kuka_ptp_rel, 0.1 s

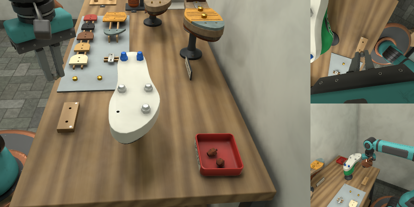R joints 9 -26 124 0 82 -134, 384 -54 946, 1 0 -100, -82 -57 0, 15. Camera 561 -528 1263, 6 75 -66, 100 -7 1

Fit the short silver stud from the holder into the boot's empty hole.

PTP_REL {A1 1.39, A2 1.79, A3 -1.95, A4 -0.05, A5 0.29, A6 -2.53}
GRIP(0.0)
